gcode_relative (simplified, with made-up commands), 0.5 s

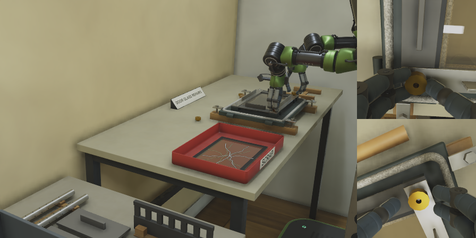R 284 -154 101, 0 0 -100, -96 28 0, 37, tips 0 -27 145, 12 27 146, -12 27 147. L 277 142 92, 0 2 -100, -3 -100 -2, 14, tips 0 17 143, 12 -15 145, -12 -12 145. Base. Camera -204 1729 578, 48 -81 -32, -86 -52 2

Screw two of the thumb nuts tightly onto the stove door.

T1 G91 G1 X77.5 Y-22.2 Z18.3 A0.1 B1.0 C-5.8 S38.5
T1 M100 (thumb) 0.0 -0.9 0.5
T2 G91 G1 X9.3 Y3.9 Z20.7 A-0.2 B0.0 C1.6 S35.5
T2 M100 (thumb) 0.0 19.2 4.5
T2 M100 (index) 0.0 -19.0 3.2
T2 M100 (middle) 0.0 -21.0 2.9
